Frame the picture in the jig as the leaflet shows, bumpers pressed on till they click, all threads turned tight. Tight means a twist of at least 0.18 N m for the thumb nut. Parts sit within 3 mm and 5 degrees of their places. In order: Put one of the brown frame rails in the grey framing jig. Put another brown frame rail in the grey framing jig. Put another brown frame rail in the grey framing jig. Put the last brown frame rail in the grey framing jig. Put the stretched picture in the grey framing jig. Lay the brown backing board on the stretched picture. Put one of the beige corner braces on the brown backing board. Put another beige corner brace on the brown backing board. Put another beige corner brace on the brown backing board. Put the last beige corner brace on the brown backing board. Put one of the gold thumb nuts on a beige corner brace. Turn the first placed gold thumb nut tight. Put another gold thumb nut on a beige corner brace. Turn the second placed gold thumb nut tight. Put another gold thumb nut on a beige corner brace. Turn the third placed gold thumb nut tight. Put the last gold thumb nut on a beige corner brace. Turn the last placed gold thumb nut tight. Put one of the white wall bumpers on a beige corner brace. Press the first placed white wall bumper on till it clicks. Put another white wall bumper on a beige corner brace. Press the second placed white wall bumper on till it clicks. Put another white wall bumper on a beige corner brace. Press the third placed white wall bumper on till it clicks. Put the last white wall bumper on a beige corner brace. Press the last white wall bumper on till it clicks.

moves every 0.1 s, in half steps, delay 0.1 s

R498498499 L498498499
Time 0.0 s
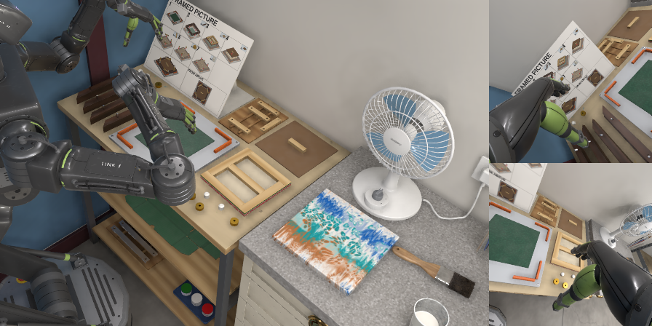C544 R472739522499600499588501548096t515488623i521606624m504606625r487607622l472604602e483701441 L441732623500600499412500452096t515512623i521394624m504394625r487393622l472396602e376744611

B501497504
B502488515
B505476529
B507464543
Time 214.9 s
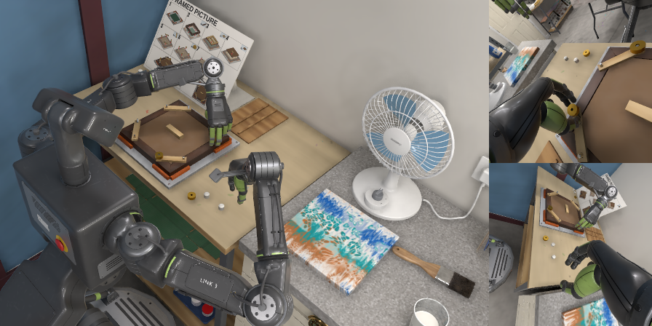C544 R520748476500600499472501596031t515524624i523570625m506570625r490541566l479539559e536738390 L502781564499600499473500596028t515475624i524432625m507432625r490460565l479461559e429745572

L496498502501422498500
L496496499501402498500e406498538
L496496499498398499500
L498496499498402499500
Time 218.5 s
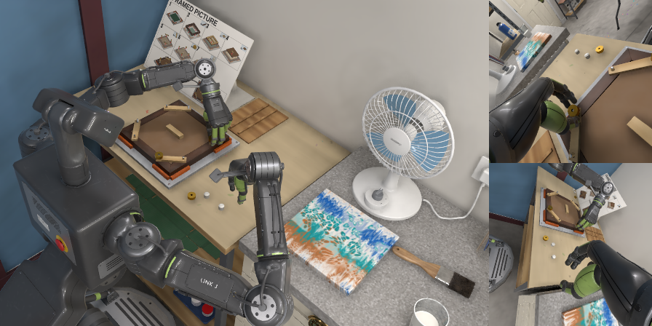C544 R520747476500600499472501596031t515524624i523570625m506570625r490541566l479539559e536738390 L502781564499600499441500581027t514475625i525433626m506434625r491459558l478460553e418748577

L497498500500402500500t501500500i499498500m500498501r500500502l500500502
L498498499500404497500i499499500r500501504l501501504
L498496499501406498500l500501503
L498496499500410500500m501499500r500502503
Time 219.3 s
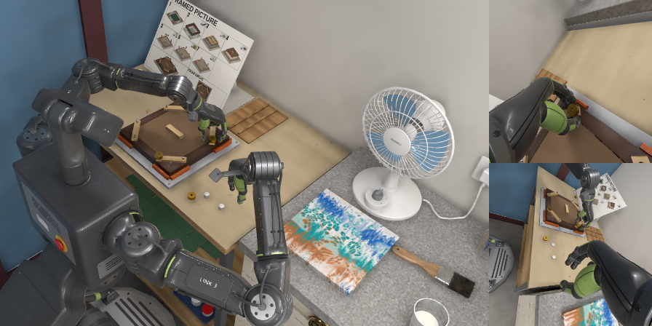C544 R520747476500600499472501596031t515524624i523570625m506570625r490541566l479539559e536737390 L502781564500600499411499455029t515475624i524431626m507432625r490460564l478461558e407739581

L498498499502396501500
L498498499502392501500r500499501e586482466
L497498500502396501500t500494500i500506500m500505500
L497498500502416501500e568474462
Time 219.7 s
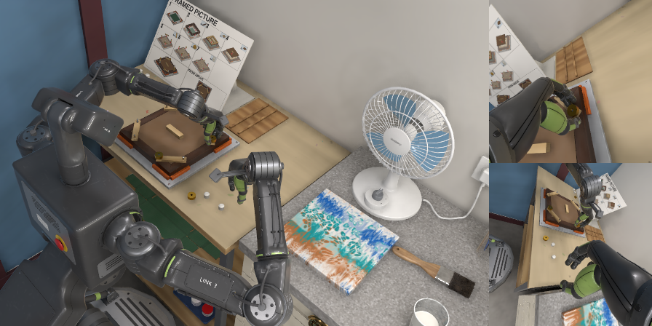C544 R520748476500600499472501596031t515524624i523570625m506570625r490541566l479539559e536737390 L502781564501600499459500409028t515475625i524432626m507432625r490460566l478461559e419736577

L496498499499442502500t500495500i500507500m500505500l501500500e546458468
L497496500499488502500t500501500i500507500m500506500e510462487
L497498500500532500500t501498499i500502499m500501499
L496498499500572500500t501492498i499503498m499502498
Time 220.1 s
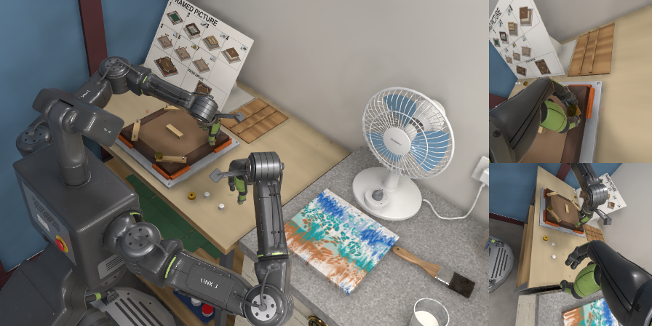C544 R520747476500600499472501596031t515524624i523570625m506570625r490541566l479539559e536737390 L502781564500600500484500401020t515473625i525439626m507437626r490460566l479461559e428730571

L496500499499596502500t501486497i498504498m499503498r500500497l500500498
L497498500500604500500t500484496i498507498m500505498
L497498500500606500500t500486496i499509498r500500497l501500497
L497498500498602499500r500500497
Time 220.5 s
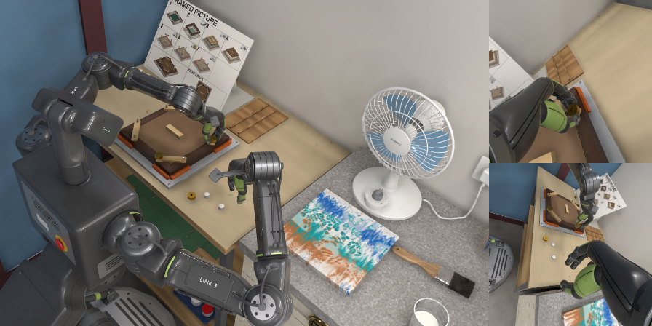C544 R520747476500600499472501596031t515524624i523570625m506570625r490541566l479539559e536737390 L502781564499600500425499434018t516470624i524437626m506438625r490460563l479461558e414732578

L497498500498596499500l501499498
L497498500500590497500i498509497r500500497l500500498e470524509
L497498500498588499500
L497498500498586499500r500499497l500500498
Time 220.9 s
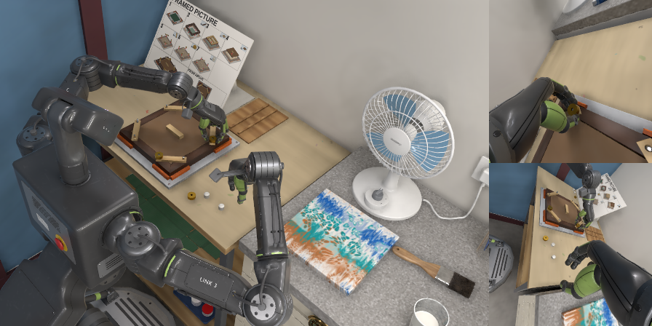C544 R520747476500600499472501596031t515524624i523570625m506570625r490541566l479539559e536737390 L502781564499600500400499498017t515470624i524437626m507438625r490460560l479460555e404738582

L498496499498586499500
L498498499498588499500t500487496r500499498l500499498e547542489
L498498499500596500500
L497498500500600500500t500489497i499508498m500504499r500499499
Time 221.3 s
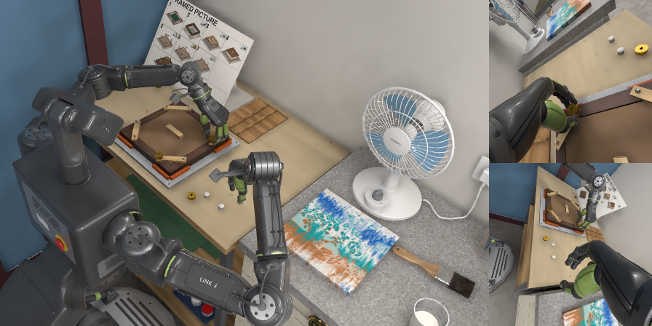C544 R520748476500600499472501596031t515524624i523570625m506570625r490541566l479539559e536737390 L502781564499600499420500560017t515470624i524437626m507438625r490459558l479460552e409745581

L498496499498588499500t500496499i500503499m500502499
L498496499498566499500t501501500i500499500m500499500r500500501l500501501
L496496499501538498500t501502500i500497500m500497500
Lt500504500i500495500m500495500l500500501
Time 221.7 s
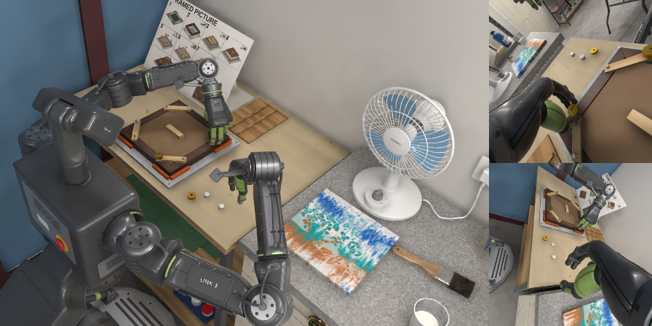C544 R520748476500600499472501596031t515524624i523570625m506570625r490541566l479539559e536737390 L502781564499600498465501594020t515472625i524436626m507437625r490459558l478460553e425747574

L497498500502502501500
Lt500502500i500496500
Lr500500502l501501502
Li499500500l501501504
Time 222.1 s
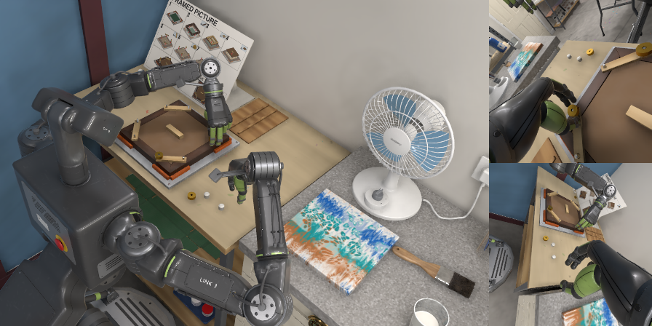C544 R520747476500600499472501596031t515524624i523570625m506570625r490541566l479539559e536737390 L502781564499600499468501595028t515475624i524431626m507433625r490459558l478460553e427746573

L497498500501482498500r500503504
L499496502501460498500m500499501r500502504l500500503
L498498503500432500500l500500503e435500530
L497498500500408500500r500500502l500500502
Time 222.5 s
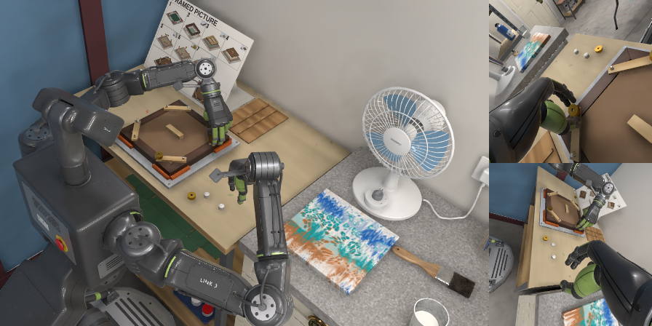C544 R520748476500600499472501596031t515524624i523570625m506570625r490541566l479539559e536737390 L502780564499600500449500586029t515475624i523432626m507432625r490461563l479461558e423747575

L496498499500402500500
L497496498500404497500r500499501
L498498499500408497500r500499501
L498498499498410499500
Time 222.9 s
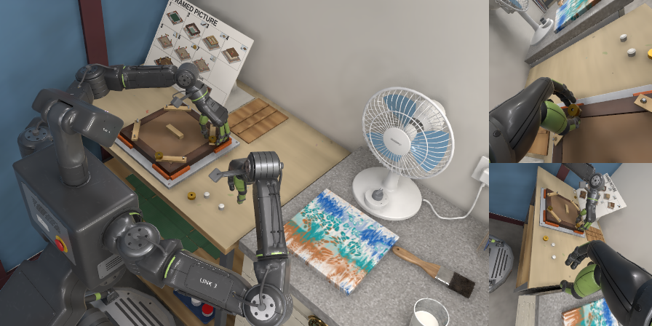C544 R520747476500600499472501596031t515524624i523570625m506570625r490541566l479539559e536738391 L502781564499600500403499524029t515475624i523432626m507431626r491460565l479461559e405743582

L498498499498410499500r500500501
L498498499500410500500
L498496499500408500500
L498496499500402500500
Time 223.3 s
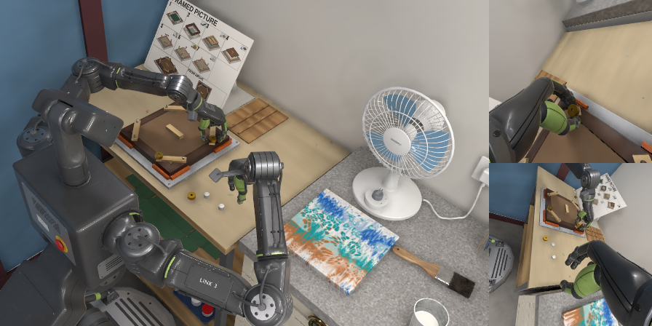C544 R520747476500600499472501596031t515524624i523570625m506570625r490541566l479539559e536738391 L502781564500600499409499458029t515475624i523432626m507431626r491460566l479461559e407738581

L498498499500396500500
L499498502500394500500
L499498502502394501500t500496500i500505500m500505500
L497498500502410501500t500494500i500506500m500506500e577486461
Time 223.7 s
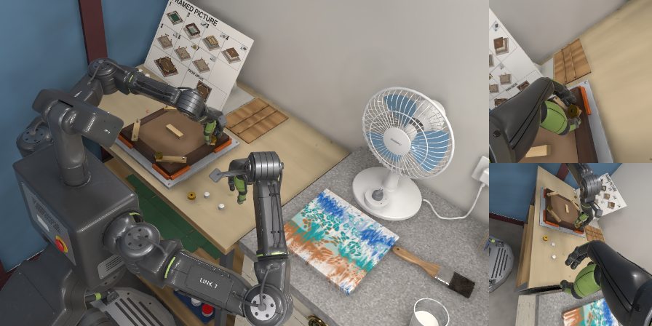C544 R520748476500600499472501596031t515524624i523570625m506570625r490541566l479539559e536738391 L502781564501600499455500411029t515475624i523432626m507432626r491460566l479461559e418736577

L497498498500434503500t500498500i500507500m500506500e555474467
L496496499499478502500t500501500i500507500m500506500
L496498499500524500500i500507499m500502499e480488509
L496500499500566500500t501496499i500503499m499503498
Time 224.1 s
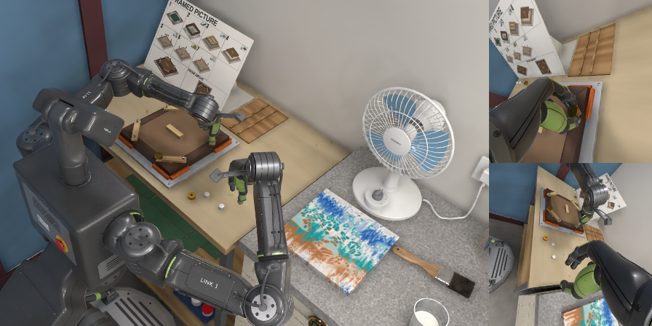C544 R520748476500600499472501596031t515524624i523570625m506570625r490541566l479539559e536737390 L502781564501600500482500402020t515474625i524440626m507438626r491460566l479461559e427732572

L497500498499592502500t501490498i499504498m499504498r499499499l500500499
L497498498499604502500t501485497i499506498m500506498r500500497l501500497
L496498499500606500500t500485496i499508497r500500497
L496498499500602497500r500500497l501499497
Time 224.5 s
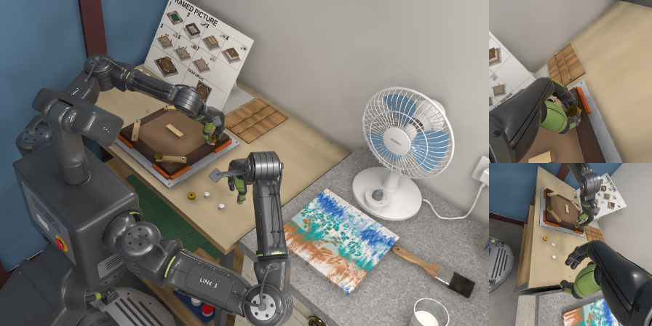C544 R520747476500600499472501596031t515524624i523570625m506570625r490541566l479539559e536737390 L502781564499600499421499438018t516471625i524439626m507438626r490460563l479461557e411735579

L497498500498598499500t499487496m499507497r500500497l501499498
L497498500498594499500r500500497l500500498
L497498500500592497500r500500497l500500498
L498498503500590497500
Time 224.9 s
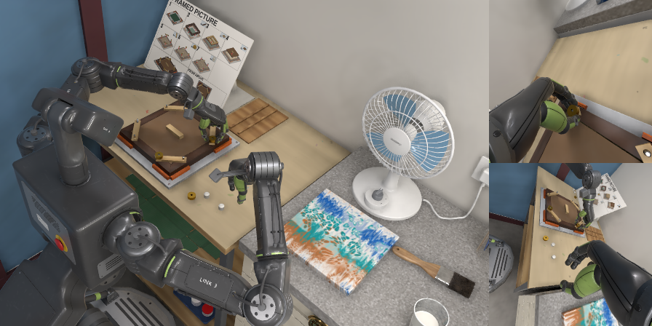C544 R520747476500600499472501596031t515524624i523570625m506570625r490541566l479539559e536737390 L502781564499600499400499495017t515471624i524440625m506438625r490460560l479460554e405739582

L498498503498592499500r500499497l500499498
L499498502500594500500
L499498502500598500500
L499498502498602499500t500489497i498506498m500505498r499499499l500499499
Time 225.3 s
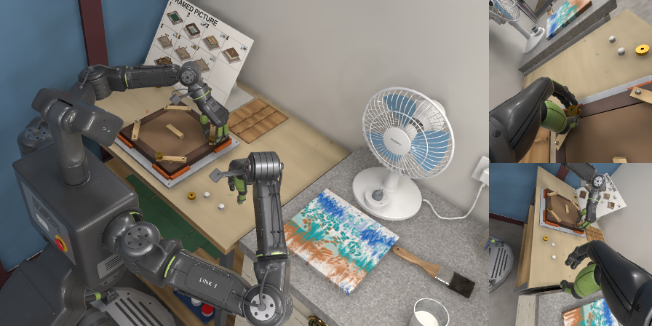C544 R520747476500600499473501596031t515524624i523570625m506570625r490541566l479539559e536737390 L502781564499600500419499559017t515471624i524440625m506439625r491459557l479459552e409745580

L499498502497590498500t500495499i499503499m500502499r500499500
L499498502498568499500t500501500i500499500m500499500r500500501l500500501
L497496500500522500500t500503500i501498500m500497500l500501501
L497498500500476500500t499504500i500496500m500495500
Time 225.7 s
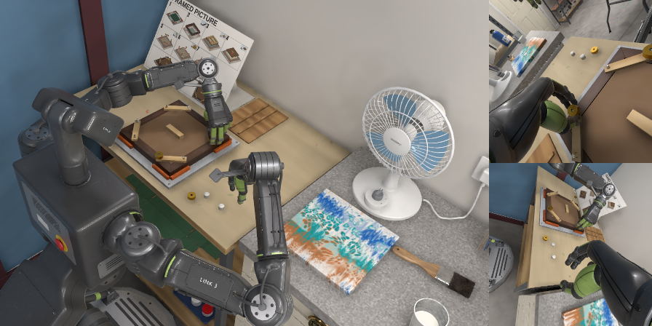C544 R520748476500600499472501596031t515524624i523570625m506570625r490541566l479539559e536737390 L502781564499600500462500592021t516474625i524438626m506437625r490459558l478459552e425746574

L497498500500436500500t499504500i500496500e435504527
L497498500500408500500t499501500i500495500m500496500r500501501l501500501
L496496499500402497500t500499500r500500502l501502503
L497498498500404497500i499498500r499499504
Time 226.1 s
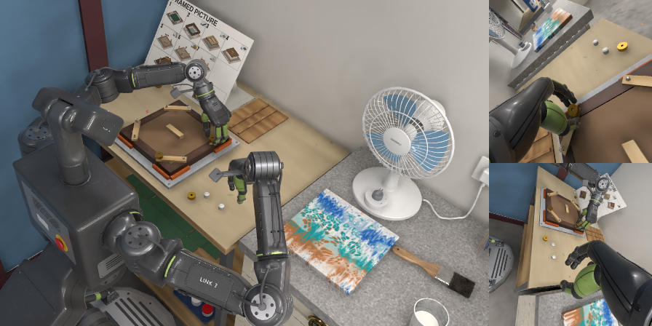C544 R520747476500600499472501596031t515524624i523570625m506570625r490541566l479539559e536737390 L502781564499600500417499555029t515476624i525433626m506432625r490460559l479460554e410746580

L498498499498408499500t500499500r500499504l500501505e456468511
L498496499498410499500r500500504
L498496499500410500500r500500502e494478501
L500498497500408500500r500500502l500500501
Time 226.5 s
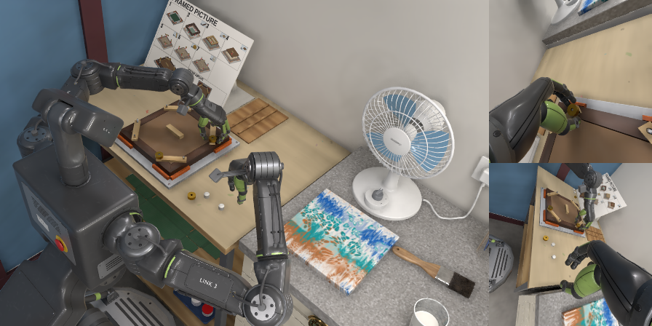C544 R520747476500600499473501596031t515524624i523570625m506570625r490541566l479539559e536738390 L502781564499600499400499491029t515475624i523432626m506431625r490459564l479461558e404740582

L498498499500404500500r500500502l500500501
L497498500500400500500
L498498499500396500500r500501501
L500498500500392500500e586478466
